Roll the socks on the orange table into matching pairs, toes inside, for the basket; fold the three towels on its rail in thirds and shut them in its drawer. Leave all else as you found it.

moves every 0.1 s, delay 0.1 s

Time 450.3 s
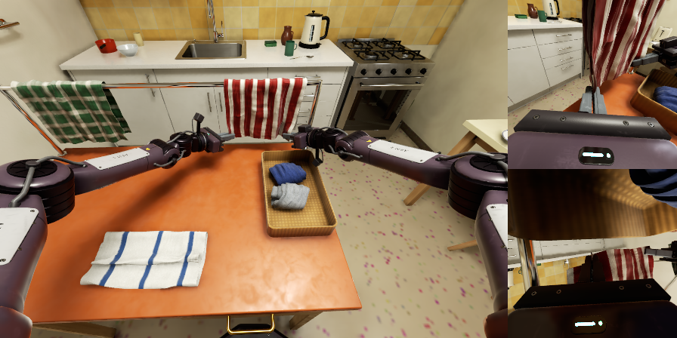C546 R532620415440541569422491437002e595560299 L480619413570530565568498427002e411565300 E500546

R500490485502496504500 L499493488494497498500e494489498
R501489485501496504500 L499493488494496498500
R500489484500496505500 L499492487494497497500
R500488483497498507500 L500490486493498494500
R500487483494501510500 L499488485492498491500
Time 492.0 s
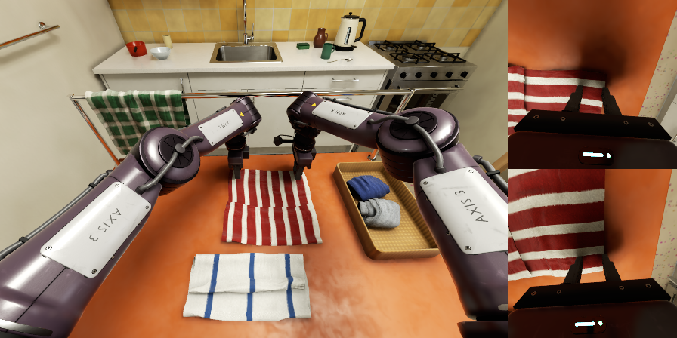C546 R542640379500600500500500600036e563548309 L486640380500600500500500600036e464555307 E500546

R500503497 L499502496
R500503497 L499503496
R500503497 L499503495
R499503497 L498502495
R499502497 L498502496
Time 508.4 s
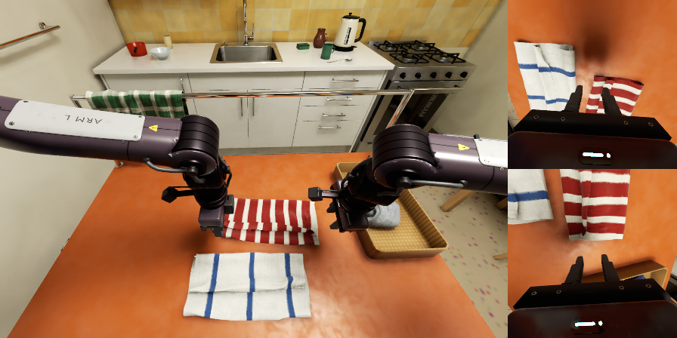C546 R555620321500597525499475597033e618535275 L478621316500600500500500600037e411527298 E500546

R519482513511500500500 L486486500
R519482513511500500504 L487485500500500500505e492490489
R519483513510500500500 L487485500e493487488
R517484512510500500500 L488487500e494488489
R510489507 L493492500e498492494
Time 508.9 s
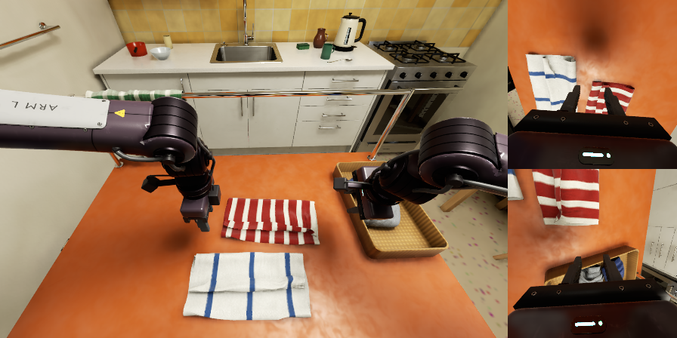C546 R566610329500590544500456590040e627540260 L470614317500600500500500600046e405522291 E500546

hold
hold
hold
hold
L499499498
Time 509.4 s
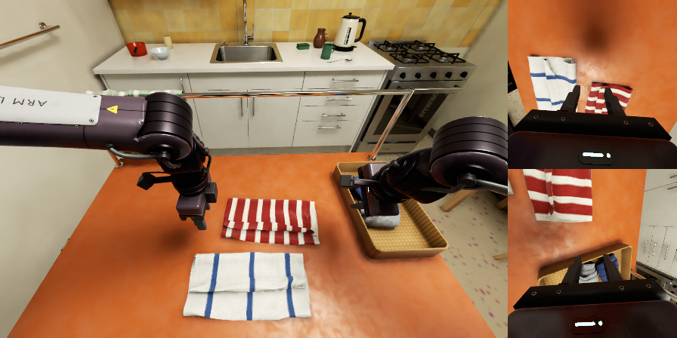C546 R568609331500589547499453589040e628541257 L469613317500600500500500600046e404519290 E500546

R499499498501500500500
hold
hold
hold
B498500500
B492500500
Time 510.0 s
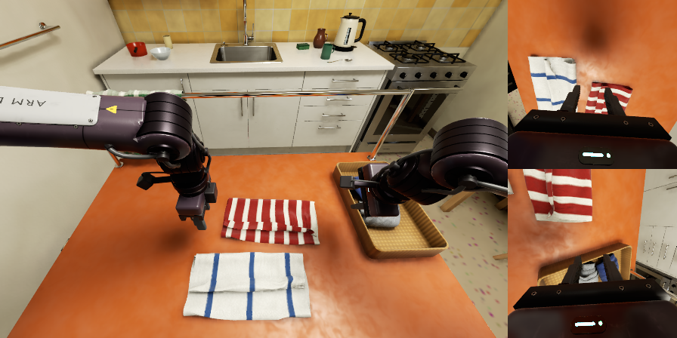C546 R568609331500588547500453588040e628541257 L469612317500600500500500600046e404519290 E500546

B484500500
B475500500
B466500500
B459500500
B453500501
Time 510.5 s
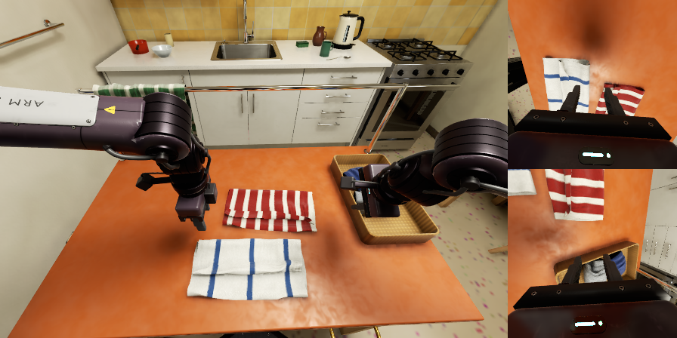C546 R568609330500588547500453588040e628542258 L469612316500600500500500600046e404519291 E500546

B447500501
B442500500
B438501500
B434501500
B432500500
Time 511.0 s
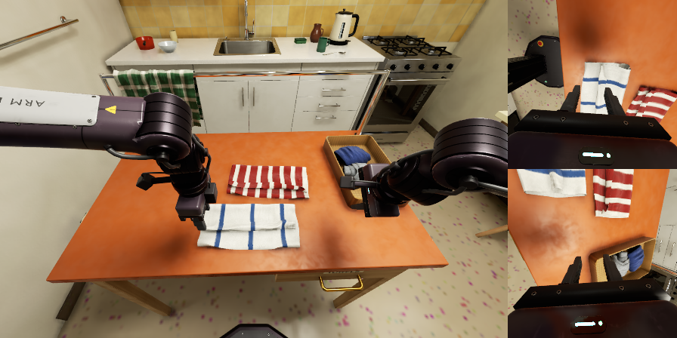C546 R568609330500588547500453588040e628541260 L469612316500600500500500600046e404519293 E500546

B432500500
B432500501
B433500501
L499500500 B435500500
R499499499 B438501500
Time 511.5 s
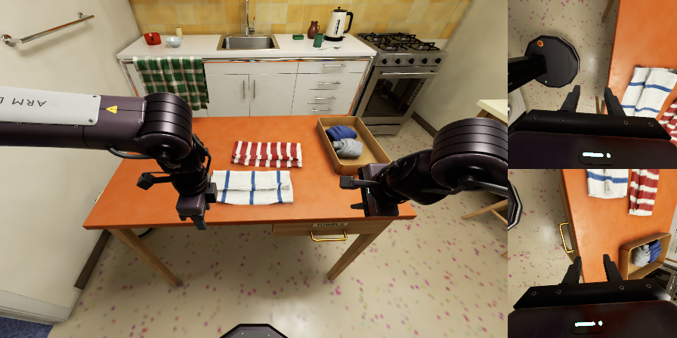C546 R568609331500588547499453588040e628541261 L469612317500600500500500600046e404519293 E500546

B442501500
B447500500
B454500500
B460500500
B467500500
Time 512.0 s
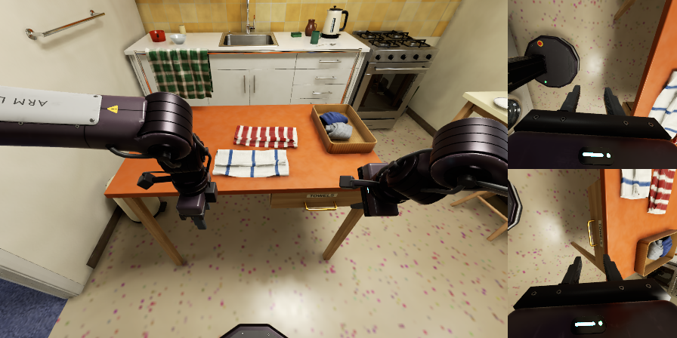C546 R568609331500588547499453588040e628541260 L469612318500600500500500600046e404520293 E500546

B476500500
B484500500
B493500500
hold
hold
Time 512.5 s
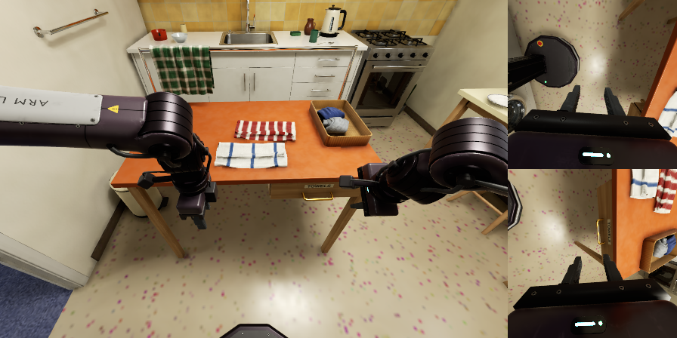C546 R568609331500588547499453588040e628541258 L469612318500600500500500600046e404520291 E500546

hold
hold
hold
hold
hold
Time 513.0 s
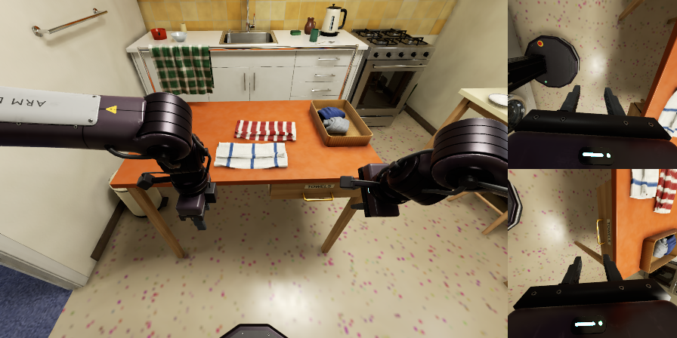C546 R568609330500588547500453588040e628541257 L469612317500600500500500600046e404519290 E500546

hold
hold
R500517507504500500500
R500535515508500500500
R501541518509500500500
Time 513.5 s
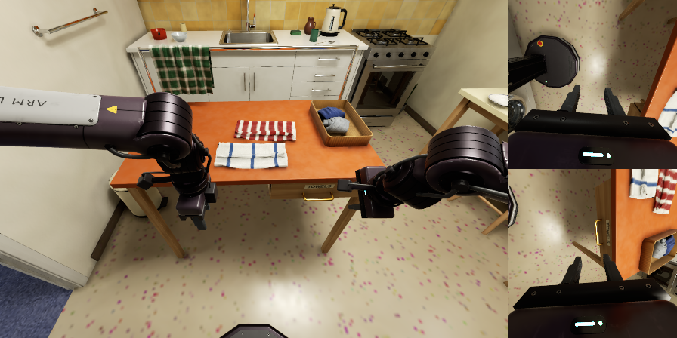C546 R568614333500586551499449586040e628543257 L469612317500600500500500600046e404519290 E500546

R501539518509500500500
R501537518510501500500
R501536518510501500500
R501534517510500500500
R501531516510500500500e498519506
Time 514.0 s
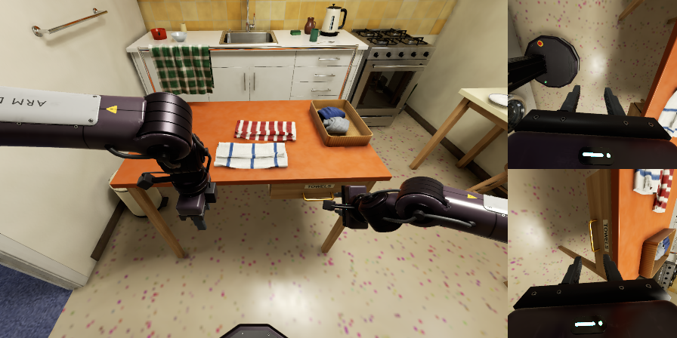C546 R568635344500576564500436576040e628550259 L469612317500600500500500600046e404519290 E500546

R501529516509500500500e496519510
R501528516509500500500e494519513
R500525517508500500500
R499524516507500500500
R499522515506500500500e489517518
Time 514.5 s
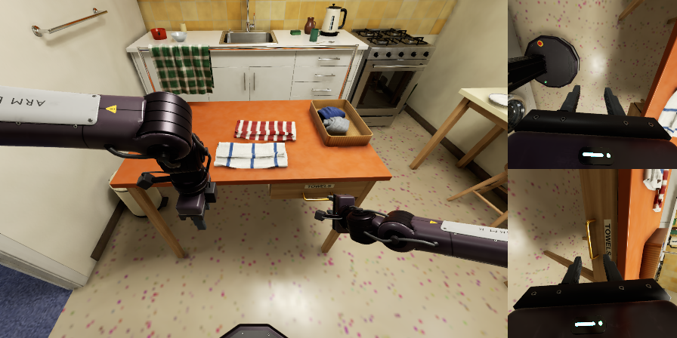C546 R569651353501566576500424566040e625559265 L469612317500600500500500600046e404519290 E500546

R499521514506500500500e489519515
R499519514506499500500e488519515
R499517513505499500500
R500509508503500500500
hold
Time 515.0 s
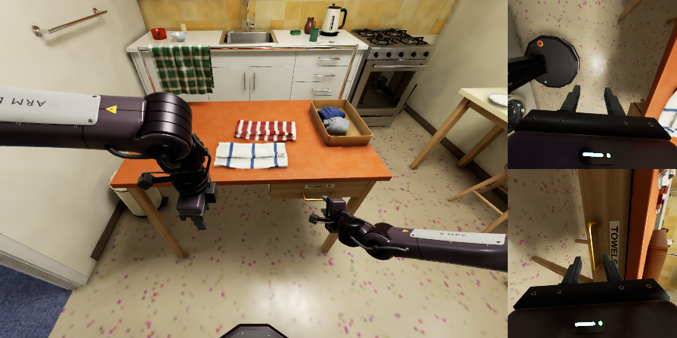C546 R569662361500558581500419558040e620568273 L469612317500600500500500600046e404519289 E500546

R499499499
R499499498
R499500500500500500497
R500504506
R500508512
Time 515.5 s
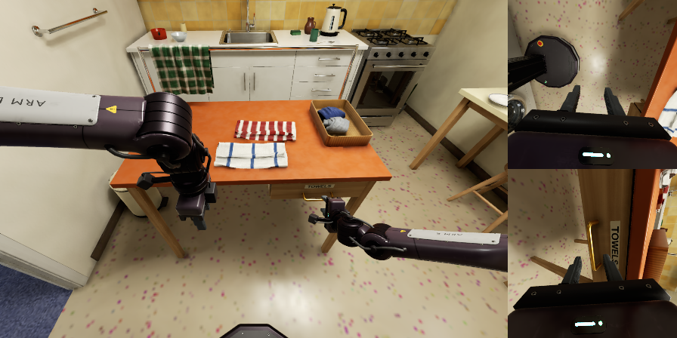C546 R569662362500557582500418557040e619569274 L469612317500600500500500600046e404519290 E500546

R500510514
R499510515500500500495
R499509515
R499509514
R499509514
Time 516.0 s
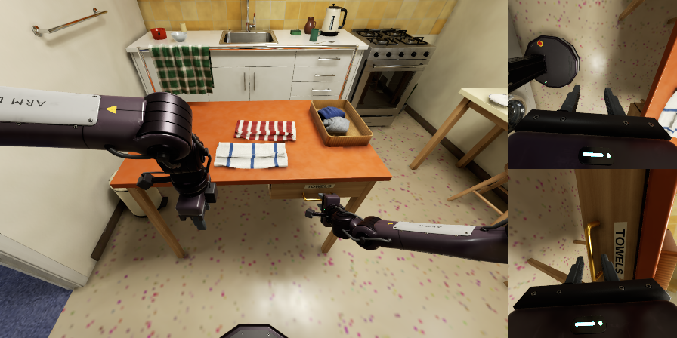C546 R569668371500558582500418558032e614573279 L469612317500600500500500600046e404519289 E500546

R499508514
R499505508
R500501501500500500497
R500500500
hold
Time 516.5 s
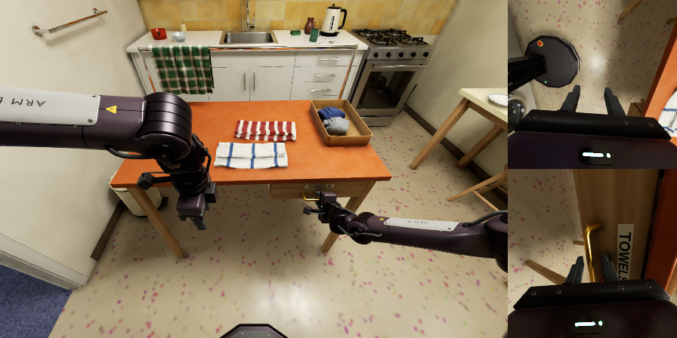C546 R569671375500557582500418557032e611576282 L469612317500600500500500600046e404519290 E500546

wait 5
R500499500
hold
hold
R500499500500500500486
hold
hold
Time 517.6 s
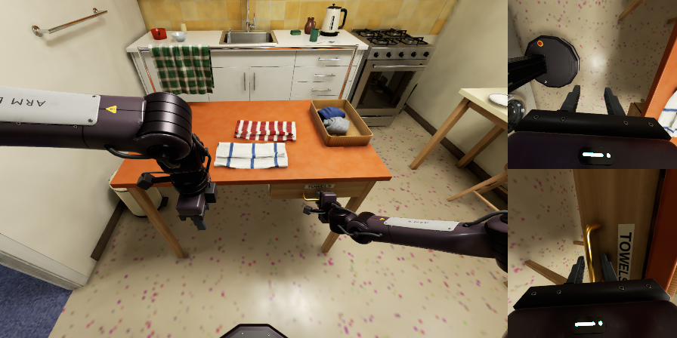C546 R569671375500558582500418558029e611576282 L469612317500600500500500600046e404519289 E500546

hold
hold
hold
R500499499501501500484
hold
hold
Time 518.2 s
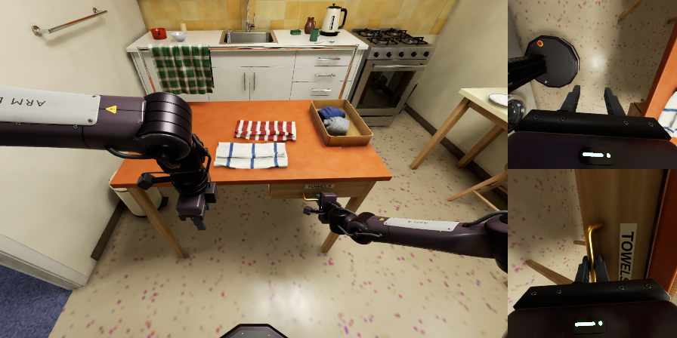C546 R569672375500558582500418558010e611576282 L469612317500600500500500600046e404519289 E500546

hold
hold
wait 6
R500497499
R499497497
R499497494500501501500
